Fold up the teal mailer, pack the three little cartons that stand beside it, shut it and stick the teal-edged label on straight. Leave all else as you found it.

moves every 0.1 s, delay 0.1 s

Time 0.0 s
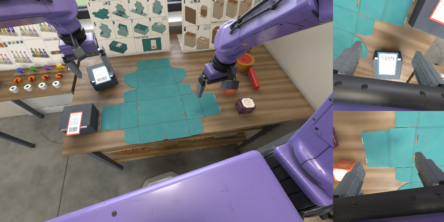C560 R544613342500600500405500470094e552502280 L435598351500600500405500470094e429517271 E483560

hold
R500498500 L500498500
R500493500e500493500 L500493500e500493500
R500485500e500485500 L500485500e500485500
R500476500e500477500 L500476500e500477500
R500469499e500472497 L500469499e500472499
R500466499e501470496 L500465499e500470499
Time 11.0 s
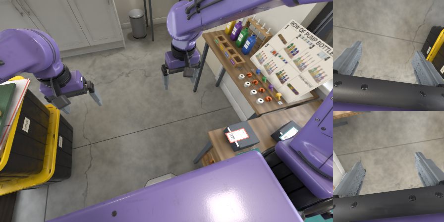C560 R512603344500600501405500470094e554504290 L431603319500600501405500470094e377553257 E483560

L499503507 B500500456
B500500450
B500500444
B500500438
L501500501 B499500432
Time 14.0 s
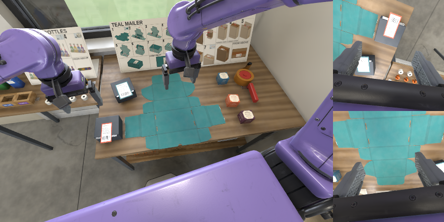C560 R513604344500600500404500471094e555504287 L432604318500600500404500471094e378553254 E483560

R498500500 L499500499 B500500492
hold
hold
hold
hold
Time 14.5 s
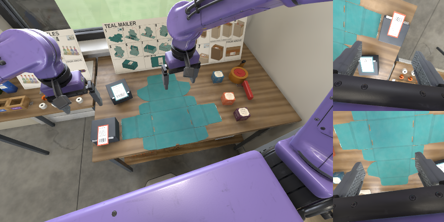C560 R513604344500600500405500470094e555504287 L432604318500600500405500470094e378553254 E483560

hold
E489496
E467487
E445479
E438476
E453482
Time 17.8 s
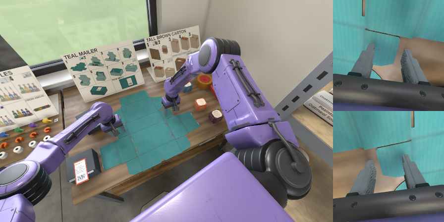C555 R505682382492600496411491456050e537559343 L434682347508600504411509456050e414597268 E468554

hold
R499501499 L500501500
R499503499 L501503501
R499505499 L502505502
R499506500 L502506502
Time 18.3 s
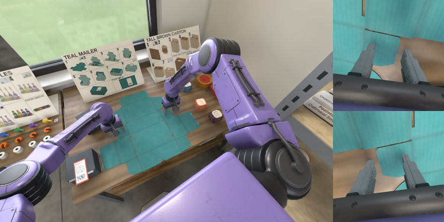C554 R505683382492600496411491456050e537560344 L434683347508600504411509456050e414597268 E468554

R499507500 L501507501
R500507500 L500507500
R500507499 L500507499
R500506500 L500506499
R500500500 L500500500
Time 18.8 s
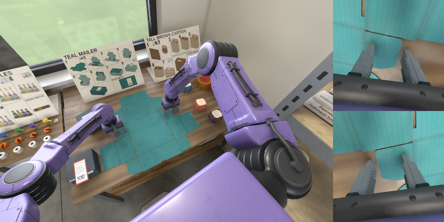C555 R504685382492600496411491456050e536562344 L434685347508600504411509456050e417598269 E468554

hold
hold
hold
hold
hold
R499500499 L503500501
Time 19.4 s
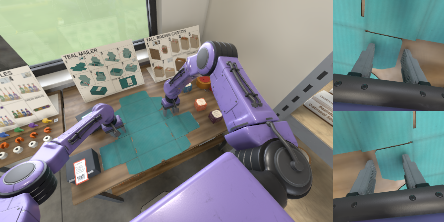C554 R504685382492600496411491456050e536562344 L434685347507600504411508456050e417598269 E468554

R497500498 L505500501500500499500
R495500497 L507500502
R494500497 L507500502
R495500499500498500500 L508500499500498500500
R497500501500496500500 L509500493500496500500
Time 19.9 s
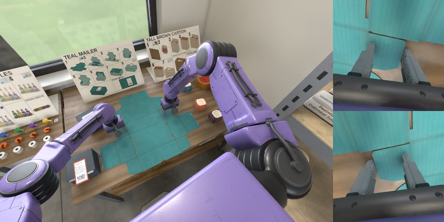C555 R503685381492600496411491456050e535562344 L436685348508600504411509456050e418598269 E468554

R498500502500493501500 L512500487500493500500
R498500502500490501500 L515500482500491499500
R499500502500489501500 L518500479500489499500
R498500502500488501500 L520500477500488499500e480495489
R498500501500488501500 L521500476500487499500e482495490
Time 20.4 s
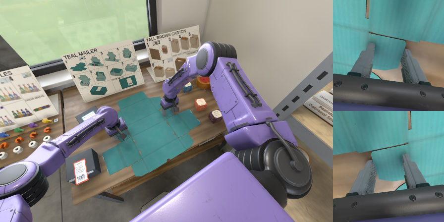C555 R503685382493600496416492447051e536562344 L440685342506600504416508447051e413597267 E468554

R497500501499488501500 L520499477500488499500e485497492
R497500500499489500500 L519499480500489498500
R498500500499491500500 L516499483500491498500
R498500499500494501500 L512500489
hold
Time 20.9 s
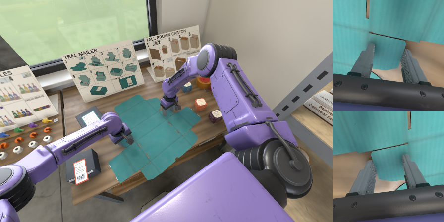C555 R503685383494600494424492435051e536564344 L446685334506600505425508435051e407595265 E468554

R498500498500498501500
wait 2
L502500501
R498500498499501501500 L502499502
R498497498 L503497503
R498494498498501502500 L503493503501500498500
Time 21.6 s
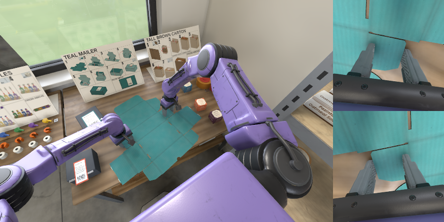C555 R503685383494600495426492434051e537564344 L447685333506600505426508434051e407594264 E468554

R497488498497500504500 L503488503504500496500
R496484496494500507500 L504482503506500493500
R494479494491500510500 L506477505510500489500
R491475491487500514500 L509474507512500486500e475498479
R487473488485500516500 L513472511514500483500
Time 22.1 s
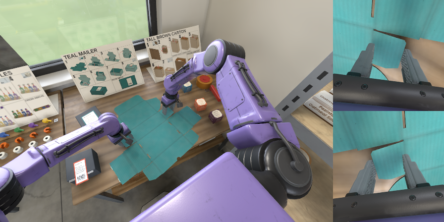C555 R503680383488599489426483435052e541562345 L448680334512599511426517435052e403592262 E468554

R484474486485500517500 L516473513515500483500
R486482488488499514500 L515480512512500486500
R489492491
hold
hold
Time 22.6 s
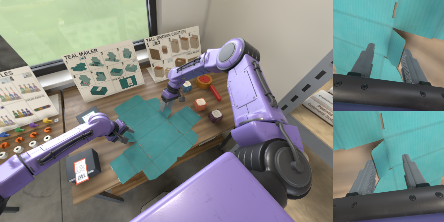C554 R499671380472593476431463438051e552562346 L451671338528593525431537439051e396592257 E468554

hold
hold
R491502493494500506479 L509502507505500493479
R486500488490500511500 L515499512509500488500
R477501480487500515500 L523500519512500485500e502521492
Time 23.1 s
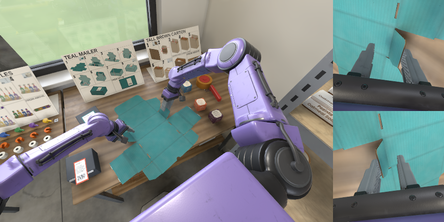C554 R498670380470592474432460439030e552562347 L452670339530591527431540439051e395592257 E468554

R473507477487500514500 L529505524512500485500e509525498
R471516475490500511500 L532516528e519526506
R473525477 L533526529505500493500
R475529481 L527534523
R479525483 L521525519
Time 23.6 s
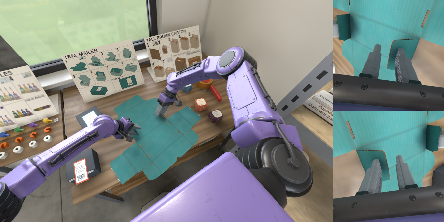C555 R488673370458582462438443446030e553569345 L462673346542583537438556445030e399599255 E468554

R485522485 L513522510
R490519489 L509519505
R495514495 L505514504
R499506499 L503506503
R500488500 L501488501e496497500
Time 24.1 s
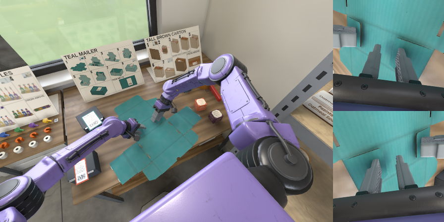C554 R484680366457582462439442446029e549575346 L467680351543582538439557446030e408604260 E468554

R500472500 L501472501e490489499
R500457501 L500457501e485481499
R502453498501498500530 L499453499501502501540e484476500
R510467486510488502500 L500464496503514506540e491481502
R521486474519477503500 L501480493505527512540e499488505
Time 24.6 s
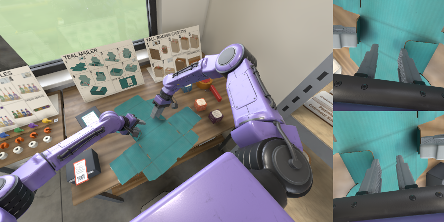C555 R484668366457582462439443445030e552567346 L467668351543582538438557447054e404600260 E468554

R529501464527468505500 L501494490507539517516e505494507
R533508460531464506500 L501500489508544520500e509496510
R533509458533462506500 L500502489508546521500e510496509
R532509458533462506500 L500502489508546521500e511495510
R531509457533462506500 L499502489508547521500e511494510
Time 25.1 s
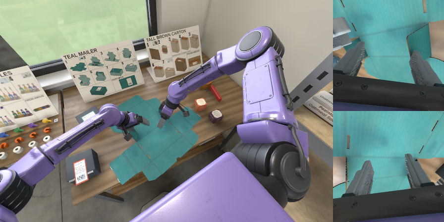C555 R495669352464591478474468409060e562554343 L467665347539589525410542492085e405596262 E468554

R531509457533462506500 L498502489508547521500e511494510
R531508457532462506500 L498502490508547521500e510493509
R531507457532462506500 L497503491508546521500e509493508
R530506458532462506500 L498506491508543519500e508495507
R530506459532463506500 L498512492507538517500e508500505
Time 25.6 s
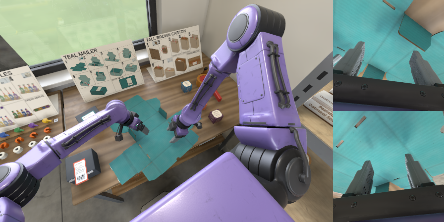C555 R507672335462592500526511404060e550540338 L466666343525596514416514552085e409594266 E468554

R530510460531466506500 L499526494505526512500e510509503
R530515463527471505500 L500539497e513518501
R526519470519480504500 L500542499e513521499
R520520479 L501536500
R511515487 L500522500
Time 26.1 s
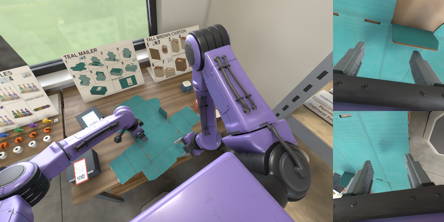C555 R518677321452587514558544431060e525550338 L466677341516598513433501575085e413597267 E468554

R505509493
hold
hold
hold
hold
R496504502 L499505501500501500500
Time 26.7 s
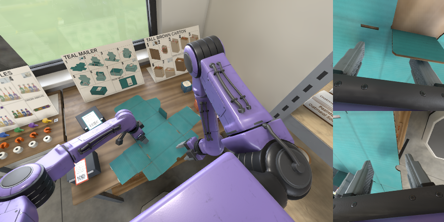C555 R520680319451586515559545433060e526557340 L466682341516598514433500575085e415600267 E468554

R492508503500501500500 L498510500
R490515506 L498513500
R490517508 L498514500
R492509509
R494497507 L499508500
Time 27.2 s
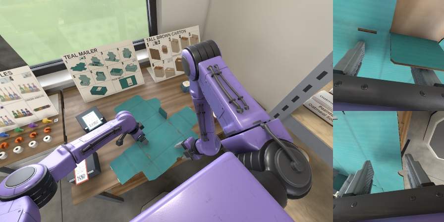C554 R518684321451586516558545433060e524560340 L466684342516598514434500575084e416601267 E468554

R494484508502501498500
R493476509502502496500
R489472513501503491500e486453479
R484471518498504487489
R480474523495505482500 L499508500500501500500
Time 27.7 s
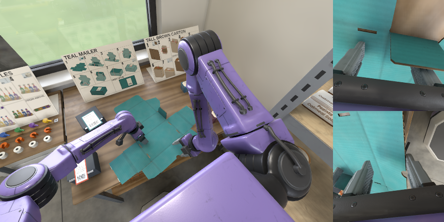C554 R515678323457589517560542432061e521553338 L465684342516598514433500575084e415601268 E468554

R476479526492505480500 L500508499
R473485530491504479500
R472490533491503480500
R472496535492502485500
R472503535494502490500
